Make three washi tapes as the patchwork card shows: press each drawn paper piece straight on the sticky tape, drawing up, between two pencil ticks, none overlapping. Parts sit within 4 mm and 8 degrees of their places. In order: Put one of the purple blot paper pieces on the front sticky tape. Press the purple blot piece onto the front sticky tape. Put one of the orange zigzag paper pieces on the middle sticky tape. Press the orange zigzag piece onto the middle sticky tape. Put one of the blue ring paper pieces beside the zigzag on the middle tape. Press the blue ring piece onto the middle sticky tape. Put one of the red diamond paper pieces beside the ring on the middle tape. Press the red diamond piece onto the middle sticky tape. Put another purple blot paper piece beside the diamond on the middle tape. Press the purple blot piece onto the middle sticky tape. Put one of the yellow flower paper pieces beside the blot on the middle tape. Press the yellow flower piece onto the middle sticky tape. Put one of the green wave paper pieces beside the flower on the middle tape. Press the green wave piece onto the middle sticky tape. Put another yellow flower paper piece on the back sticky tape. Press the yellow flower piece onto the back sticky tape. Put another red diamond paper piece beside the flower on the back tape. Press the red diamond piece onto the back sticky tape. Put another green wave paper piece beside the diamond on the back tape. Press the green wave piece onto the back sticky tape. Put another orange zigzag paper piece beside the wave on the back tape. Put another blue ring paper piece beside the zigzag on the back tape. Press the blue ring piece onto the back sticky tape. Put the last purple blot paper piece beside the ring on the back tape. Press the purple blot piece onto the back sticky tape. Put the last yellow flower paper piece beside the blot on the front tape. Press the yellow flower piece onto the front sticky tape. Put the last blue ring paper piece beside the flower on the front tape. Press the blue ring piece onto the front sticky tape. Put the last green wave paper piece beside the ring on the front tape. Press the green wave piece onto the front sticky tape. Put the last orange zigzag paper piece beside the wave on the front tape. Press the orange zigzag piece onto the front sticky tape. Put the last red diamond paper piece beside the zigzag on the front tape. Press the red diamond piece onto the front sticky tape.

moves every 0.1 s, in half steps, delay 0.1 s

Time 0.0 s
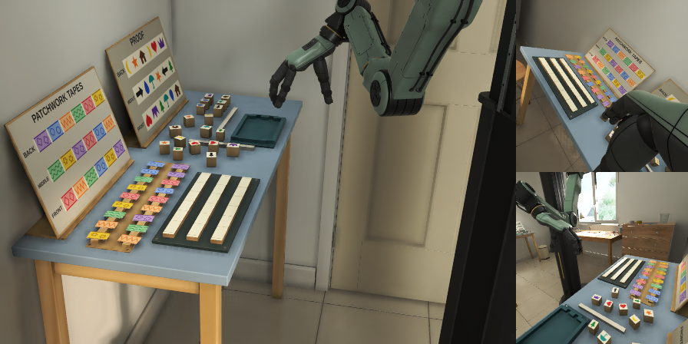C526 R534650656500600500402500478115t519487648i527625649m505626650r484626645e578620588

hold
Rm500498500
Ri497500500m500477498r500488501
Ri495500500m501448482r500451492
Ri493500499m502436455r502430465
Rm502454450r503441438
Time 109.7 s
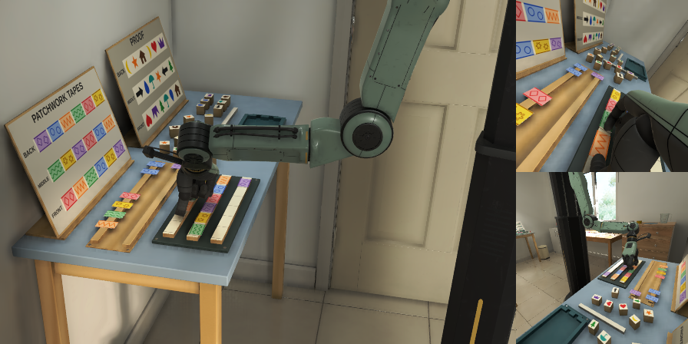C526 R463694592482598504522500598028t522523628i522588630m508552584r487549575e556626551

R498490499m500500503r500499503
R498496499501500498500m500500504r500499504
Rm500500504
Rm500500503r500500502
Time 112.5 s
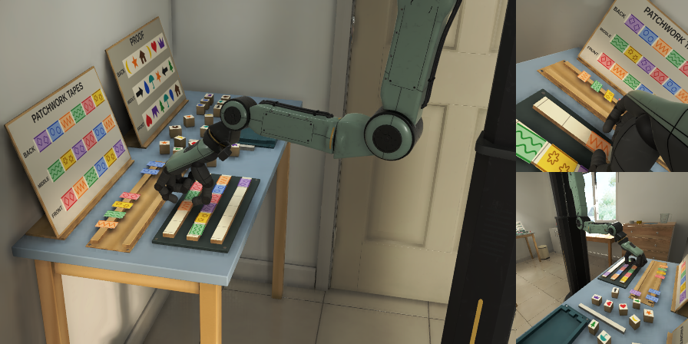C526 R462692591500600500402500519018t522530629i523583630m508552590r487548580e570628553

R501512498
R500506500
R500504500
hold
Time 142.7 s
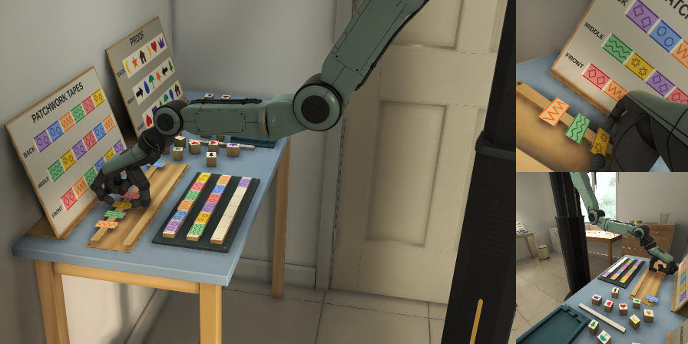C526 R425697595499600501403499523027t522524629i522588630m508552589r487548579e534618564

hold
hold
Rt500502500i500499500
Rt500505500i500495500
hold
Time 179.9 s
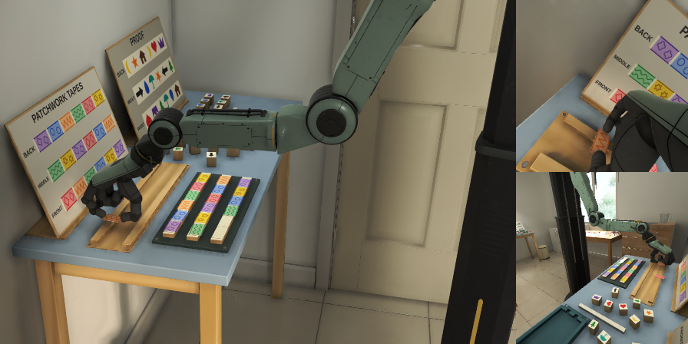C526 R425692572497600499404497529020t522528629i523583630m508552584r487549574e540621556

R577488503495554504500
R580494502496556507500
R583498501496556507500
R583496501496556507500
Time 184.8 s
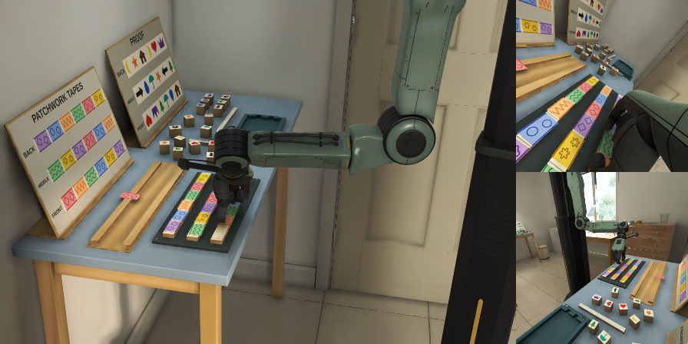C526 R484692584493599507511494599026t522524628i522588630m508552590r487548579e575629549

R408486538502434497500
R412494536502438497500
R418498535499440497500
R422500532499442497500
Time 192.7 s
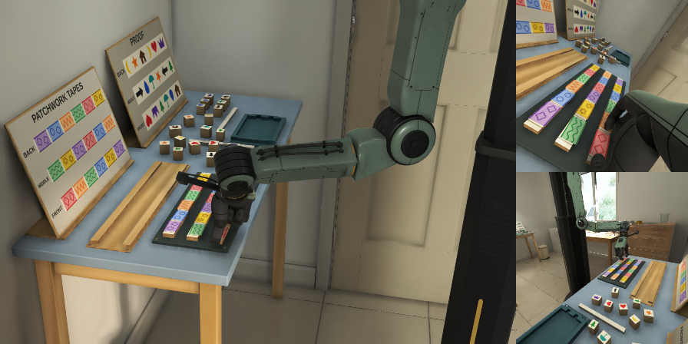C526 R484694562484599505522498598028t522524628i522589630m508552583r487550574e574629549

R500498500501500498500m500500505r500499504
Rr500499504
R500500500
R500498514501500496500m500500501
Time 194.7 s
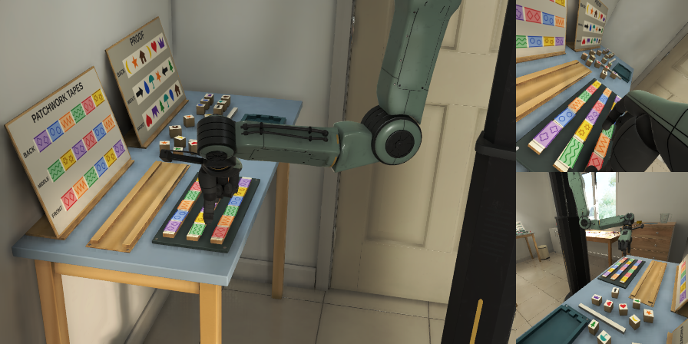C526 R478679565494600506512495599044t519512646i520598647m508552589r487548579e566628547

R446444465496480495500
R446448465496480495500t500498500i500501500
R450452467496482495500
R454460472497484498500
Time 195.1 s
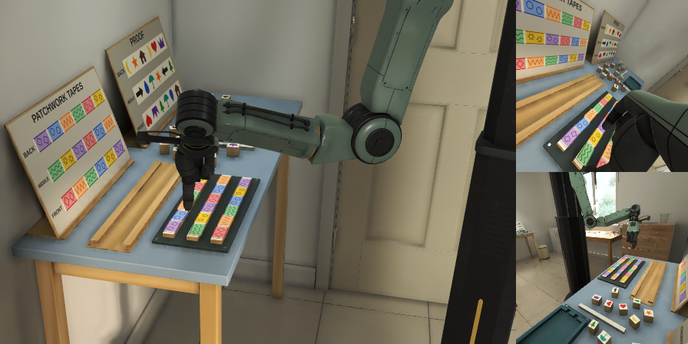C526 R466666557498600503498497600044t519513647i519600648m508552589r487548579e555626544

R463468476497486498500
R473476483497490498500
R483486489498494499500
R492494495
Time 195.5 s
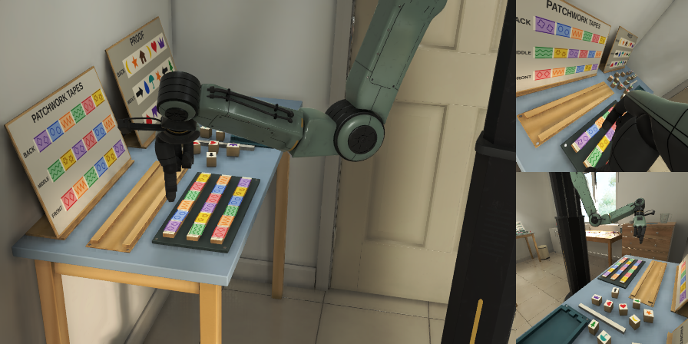C526 R458659551500600500487500599046t519511647i519601648m508552589r487548579e547624542

hold
hold
hold
hold
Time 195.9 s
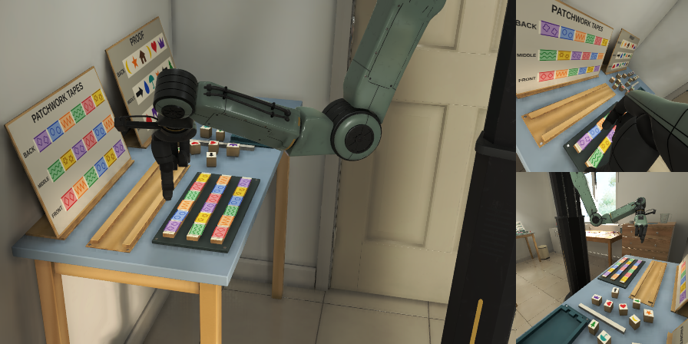C526 R457658551500600500486500599046t519511647i519601648m508552589r487548579e546624541

hold
hold
hold
hold
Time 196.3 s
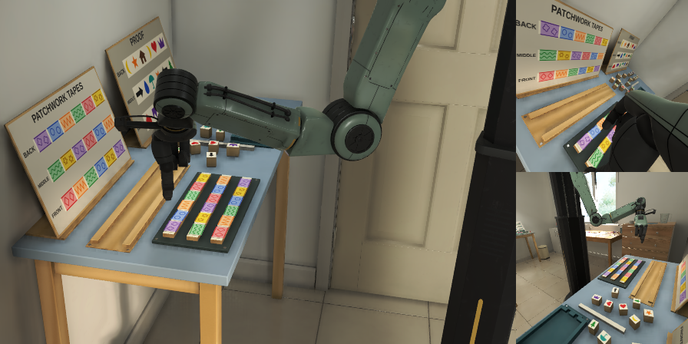C526 R457658551500600500486500599046t519511647i519601648m508552589r487548579e546624541

hold
hold
hold
hold
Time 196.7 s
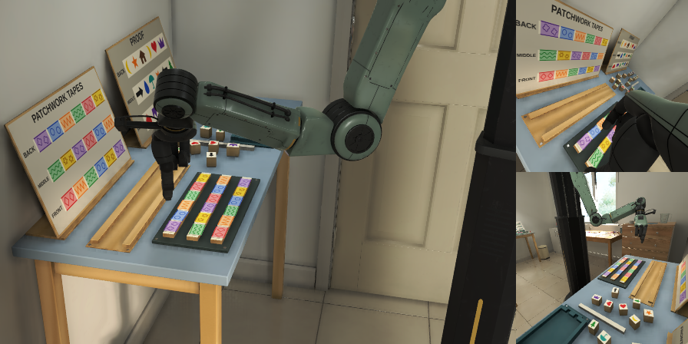C526 R457658551500600500486500599046t519511647i519601648m508552589r487548579e546624541

done
